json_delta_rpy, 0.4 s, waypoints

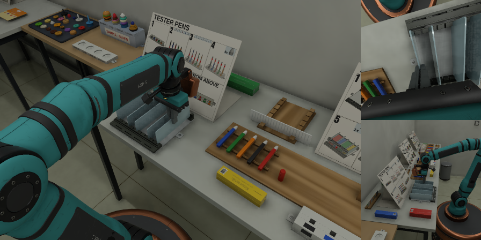R 375 200 68, 0 -1 -100, -29 96 -1, 2. Base. Camera 36 -436 734, 37 63 -68, 84 -54 -5

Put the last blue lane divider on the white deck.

{"arm": {"position": {"x": -0.3, "y": 1.1, "z": -6.9}, "rotation": {"roll": 0.2, "pitch": 0.0, "yaw": 0.0}, "grip": 0.00}}
